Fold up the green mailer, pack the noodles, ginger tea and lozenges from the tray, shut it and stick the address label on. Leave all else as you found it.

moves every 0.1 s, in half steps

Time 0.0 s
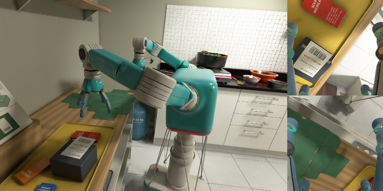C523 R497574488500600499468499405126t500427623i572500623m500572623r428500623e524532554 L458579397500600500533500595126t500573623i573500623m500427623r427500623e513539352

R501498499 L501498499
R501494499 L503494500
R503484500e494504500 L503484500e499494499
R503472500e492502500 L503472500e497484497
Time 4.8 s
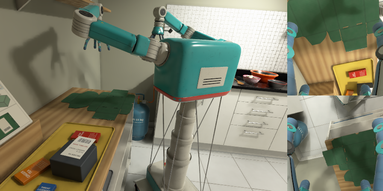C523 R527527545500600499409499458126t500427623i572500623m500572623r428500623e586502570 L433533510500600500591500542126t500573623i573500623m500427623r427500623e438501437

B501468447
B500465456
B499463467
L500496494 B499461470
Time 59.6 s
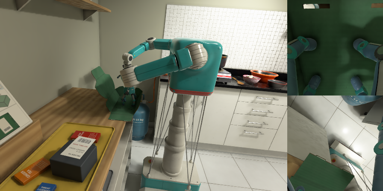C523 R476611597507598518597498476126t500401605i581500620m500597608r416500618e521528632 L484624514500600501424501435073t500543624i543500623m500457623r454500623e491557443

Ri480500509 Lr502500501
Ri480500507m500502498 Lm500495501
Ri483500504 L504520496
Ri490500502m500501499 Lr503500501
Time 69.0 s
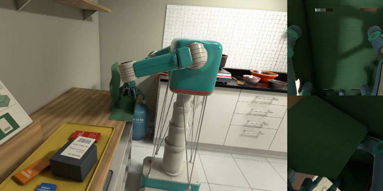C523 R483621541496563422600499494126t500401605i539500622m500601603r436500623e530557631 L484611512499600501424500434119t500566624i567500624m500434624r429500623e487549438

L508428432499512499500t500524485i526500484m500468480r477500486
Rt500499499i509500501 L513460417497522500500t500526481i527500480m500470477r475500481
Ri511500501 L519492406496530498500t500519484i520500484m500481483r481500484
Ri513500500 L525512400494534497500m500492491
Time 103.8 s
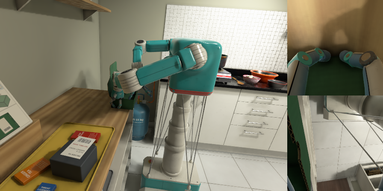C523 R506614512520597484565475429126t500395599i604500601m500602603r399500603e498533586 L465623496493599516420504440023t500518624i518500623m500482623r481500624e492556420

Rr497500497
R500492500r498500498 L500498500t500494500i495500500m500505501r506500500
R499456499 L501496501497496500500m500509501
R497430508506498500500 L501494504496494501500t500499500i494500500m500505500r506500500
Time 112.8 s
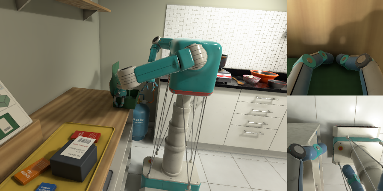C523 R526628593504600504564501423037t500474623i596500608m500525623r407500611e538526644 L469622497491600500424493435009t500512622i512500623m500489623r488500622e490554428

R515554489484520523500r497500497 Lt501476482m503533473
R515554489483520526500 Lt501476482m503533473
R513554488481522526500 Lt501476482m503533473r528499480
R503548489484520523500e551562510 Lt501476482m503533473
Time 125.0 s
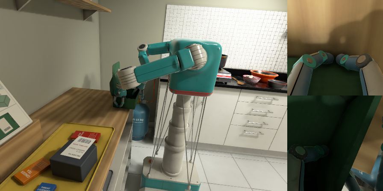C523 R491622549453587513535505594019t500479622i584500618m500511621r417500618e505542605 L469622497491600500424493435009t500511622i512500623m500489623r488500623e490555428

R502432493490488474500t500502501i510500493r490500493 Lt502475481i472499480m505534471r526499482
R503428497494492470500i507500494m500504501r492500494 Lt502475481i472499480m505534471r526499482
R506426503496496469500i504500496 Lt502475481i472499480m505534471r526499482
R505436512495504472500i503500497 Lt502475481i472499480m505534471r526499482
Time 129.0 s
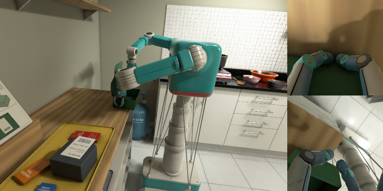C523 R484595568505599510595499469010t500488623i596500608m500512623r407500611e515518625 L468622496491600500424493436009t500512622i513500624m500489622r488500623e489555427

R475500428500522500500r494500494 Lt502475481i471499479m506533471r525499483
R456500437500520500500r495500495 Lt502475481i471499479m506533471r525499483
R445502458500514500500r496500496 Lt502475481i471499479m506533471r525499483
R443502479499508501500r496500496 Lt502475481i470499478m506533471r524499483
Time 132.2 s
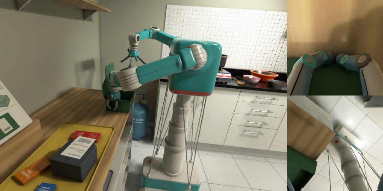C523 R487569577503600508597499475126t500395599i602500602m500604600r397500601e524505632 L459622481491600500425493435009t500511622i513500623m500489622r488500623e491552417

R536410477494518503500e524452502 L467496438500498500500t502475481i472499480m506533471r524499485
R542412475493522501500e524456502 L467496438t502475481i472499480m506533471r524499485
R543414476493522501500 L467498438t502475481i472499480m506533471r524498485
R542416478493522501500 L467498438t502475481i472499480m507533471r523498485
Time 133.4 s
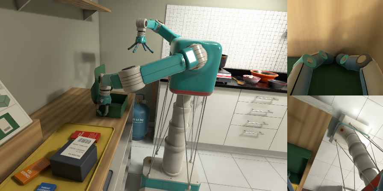C523 R498545570502600501590499457126t500395599i602500602m500604600r396500601e532492632 L449622463490600500425493434009t500512622i513500623m500489622r488500623e494549406

Lt500501500i501500500m500499500r499500500
Lt500502500i502500500m500498500r498500500
Lt500503499i503500499m500497499r497500499
Lt500506499i507500499m500493499r493500499
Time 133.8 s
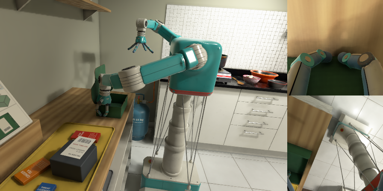C523 R498545570502600501590499457126t500395599i602500602m500604600r396500601e532492632 L449622463490600500425493434015t500515623i516500624m500486623r485500623e494549406

Lt500513500i513500499m500486500r486500499
hold
Lt500506501i507500501m500492501r493500501
Li502500501m500497501
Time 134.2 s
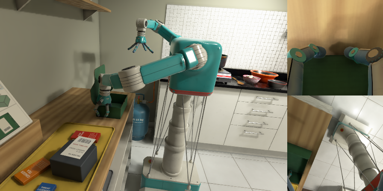C523 R498545570502600501590499457126t500395599i602500602m500604600r396500601e532492632 L449622463490600500425493434040t500527623i527500623m500474623r474500622e494549406

L504484502
L510454502i499500500
L518428502m500501500
L531420498501502499500
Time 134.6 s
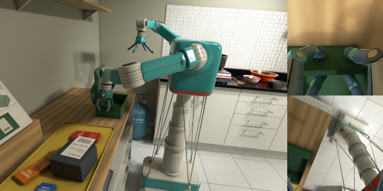C523 R498545570502600501590499457126t500395599i602500602m500604600r396500600e532492632 L452611464490600500425493434040t500527623i527500624m500473623r473500623e494545403

L543422493
L553428484503502497500
L562438470502502496500
L567458452500502492500
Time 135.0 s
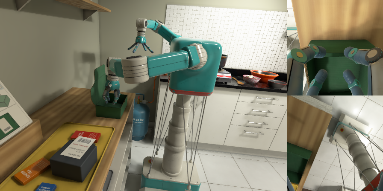C523 R498545570502600501590499457126t500395599i602500602m500604600r396500600e532492632 L463598460492600501424494435040t500527623i527500624m500474623r473500623e498537394

L569476442499500490500
L570482438499500490500
L560484447499500490500e543472449
L534490472
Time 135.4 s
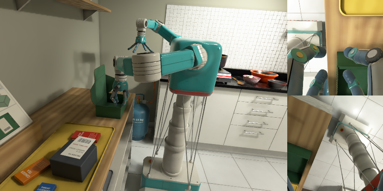C523 R498545570502600501590499457126t500395599i602500602m500604600r396500600e532492632 L478594446499600500424499435040t500527623i527500624m500474623r473500623e508531381

hold
hold
hold
B500500501
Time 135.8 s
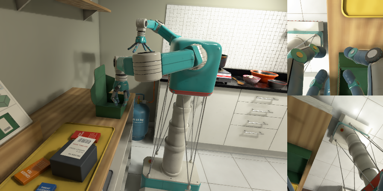C523 R498545570502600501590499457126t500395599i602500602m500604600r396500600e532492632 L478594446499600500424500435040t500527623i527500624m500474623r473500623e508530381

B500500505
B500500511
B500500519
B500501527
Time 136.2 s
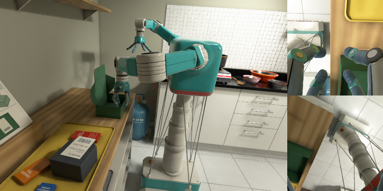C523 R496545568502600501591499459126t500395599i602500602m500604600r396500600e529492631 L480594444500600500425500433040t500527623i527500624m500474623r473500623e512530379

B500502532
L501498499 B500503537
R499498499 B500504543
R499498499 B500505549
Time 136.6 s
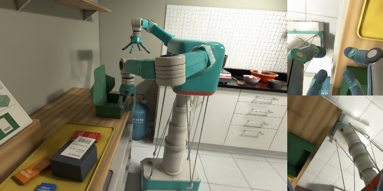C523 R489545558502600502596499471126t500395599i602500602m500604600r396500600e515492626 L489594433499600500435500424040t500527623i527500624m500474623r473500623e526530374

L501498499 B500506552
B500508558
B500510562
B500512566
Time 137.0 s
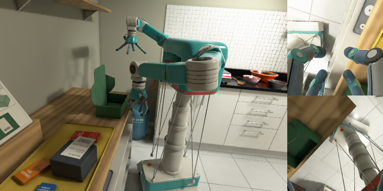C523 R481545543501600502599499489126t500395599i603500602m500604600r396500600e495492615 L503594420499600500449500414040t500527623i527500624m500474623r473500623e549530368

R501498499 L501498499 B501514570
B501516573
B502518576
B503520578
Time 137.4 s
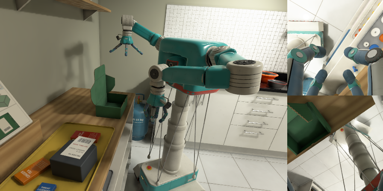C523 R475545522501600502599499512126t500395599i603500602m500604600r396500600e473492596 L525594407499600500470500405040t500527623i527500624m500474623r473500623e580530367

B504522580
R500498497 B504524579
B504527575
L501496501 B504530569
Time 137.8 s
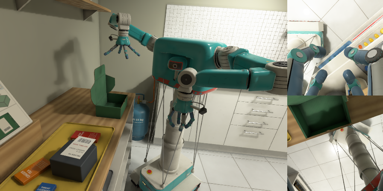C523 R472545498500600502594499535126t500395599i603500602m500604600r396500600e451492566 L548594398499600500494500400040t500527623i527500624m500474623r473500623e616530374

B504533568
B503535568
B503537563
B503540559
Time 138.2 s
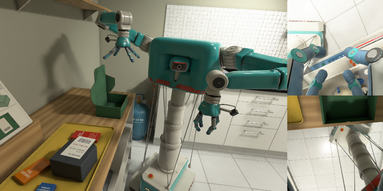C523 R476545469500600502580499560126t500395599i603500602m500604600r396500600e437492532 L577594395499600500522500402040t500527623i527500624m500474623r473500623e646530389

L500498500 B502543556
B501545554
B501548549
B501550545
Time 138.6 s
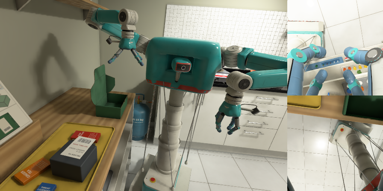C523 R484545448499600502565499576126t500395599i603500602m500604600r396500600e433492501 L599594397500600500543500410040t500527623i527500624m500474623r473500623e667530407

B500553542
B500555537
L500498500 B499557532
B499559526
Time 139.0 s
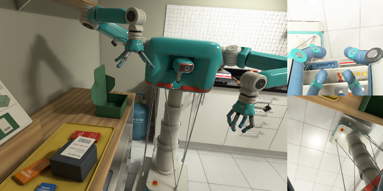C523 R493545433499600502552499586126t500395599i603500602m500604600r396500600e434492475 L614594402500600499557500418040t500527623i527500624m500474623r473500623e681530424

B498561521
B498562516
B497564512
B497565504
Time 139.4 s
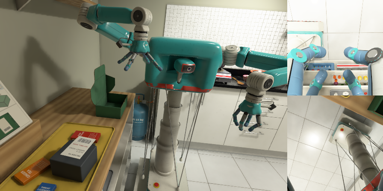C523 R498545425498600502544499590126t500395599i603500601m500604600r396500600e436492460 L622594404500600499564500423040t500527623i527500624m500474623r473500623e688530434

B496566502
B495566503
L498496504 B496566507
L500496503 B504564520
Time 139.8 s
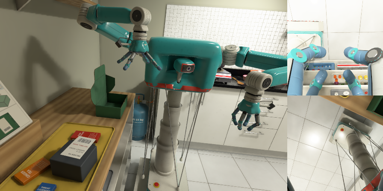C523 R499545425499600501543499590126t500395599i603500601m500604600r396500600e436492461 L623593406500600499565499424040t500527623i527500624m500474623r473500623e687530433

B520565508
B535562482
R489502494501502499500 B545560477
B552559477
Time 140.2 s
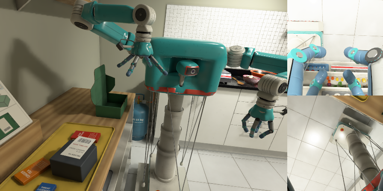C523 R501545405499600502541499591126t500395599i603500601m500604600r396500600e438492439 L626594389500600499567500426040t500527623i527500624m500474623r473500623e691530425

L503498503 B556558477
L501500499 B554557478
B549557478
B539556477
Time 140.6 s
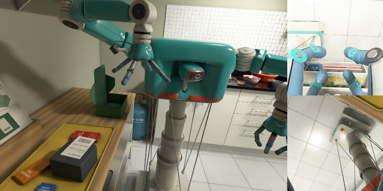C523 R500545383499600502540498591126t500395599i603500601m500604600r396500600e437492416 L625594369500600500568500426040t500527623i527500624m500474623r473500623e689530403

B527556476
B513556476
B504556473
B501555478
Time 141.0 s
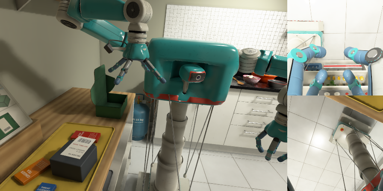C523 R496545382499600502545499589126t500395599i603500601m500604600r396500600e435492416 L620594360500600499564500423040t500527623i527500624m500474623r473500623e686530390

B499553489
B499553480
B499552477
B498551473
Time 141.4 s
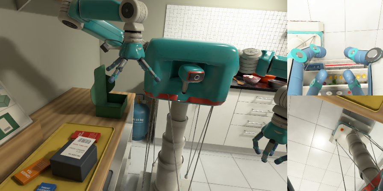C523 R493545386499600502551499586126t500395599i604500601m500604600r396500600e433492423 L615594357500600500559500419040t500527623i527500624m500474623r473500623e683530383

B498550460
B497548461
L500498500 B496546456
R500498500 B496545445
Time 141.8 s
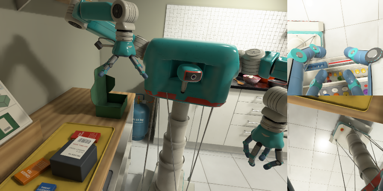C523 R484545398499600502563499578126t500395599i604500601m500604600r396500600e431492442 L600594351499600500546500411040t500527623i527500624m500474623r473500623e673530368

L497496503500502500500 B495543444
R499498501 L499498501 B494541441
B493538439
B494535440
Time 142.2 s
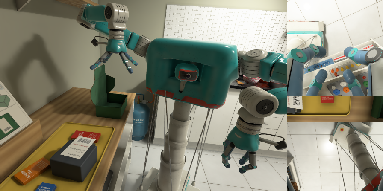C523 R475545417500600502578499563126t500395599i604500601m500604600r396500600e432492471 L579594347499600500526500403040t500527623i527500624m500474623r473500623e653530349

B495532439
B495531429
R499498501 L497498500 B495528423
B496525426
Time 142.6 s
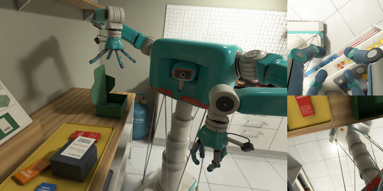C523 R470545436500600502589499546126t500395599i604500600m500604600r396500600e440492500 L558594347499600500506500400040t500527623i527500624m500474623r473500623e629530333

B496522426
B497520418
L500496503 B498517418
R501498501 B499514417
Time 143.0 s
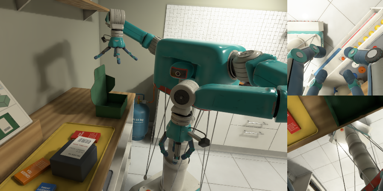C523 R470545462501600502598499522126t500395599i604500600m500604600r396500600e455492529 L531594353499600500480500402040t500527623i527500624m500474623r473500623e600530322

B499512415
R499498501 B500509416
B501506418
L500498500 B502503420
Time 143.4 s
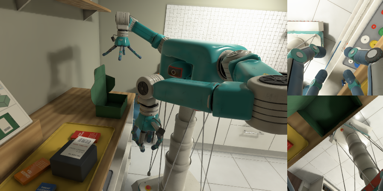C523 R475545486501600502600499498126t500395599i604500600m500604600r396500600e476493554 L508594365499600500457500410040t500527623i527500624m500474623r473500623e567530318

B502501421
B502499425
B503496429
B503494433
